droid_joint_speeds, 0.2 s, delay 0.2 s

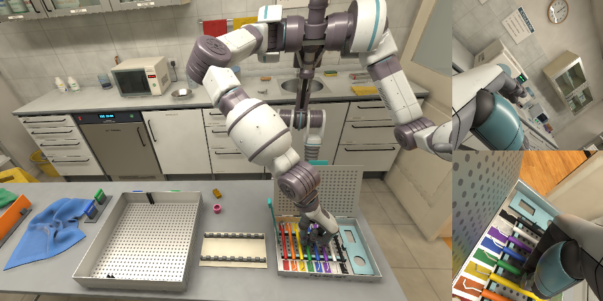R joints 103 20 -127 80 -67 34 133, 726 -9 42, 16 -26 -95, 0 97 -26, 0, tips 21 48 153, 25 64 155, 9 54 85. L joints 33 28 0 101 86 -43 43, 760 229 409, 23 -97 1, -97 -23 -12, 119, tips 21 14 152, 30 -130 154, 6 -130 154. Torso joints 561. Base. Camera 1140 -125 703, -77 -22 -60, -22 97 -8

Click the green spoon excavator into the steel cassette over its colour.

[-0.03, -0.01, 0.00, -0.03, 0.00, -0.01, -0.01, 1.00, -0.002, -0.005, -0.003, 0.000, 0.000, 0.000, 0.000, 0.000, 0.000, 0.01, 0.00, 0.00, -0.01, 0.00, 0.00, 0.00, 0.00, 0.000, 0.000, 0.000, 0.000, 0.000, 0.000, 0.000, 0.000, 0.000, -0.001, 0.000, 0.000, 0.00]
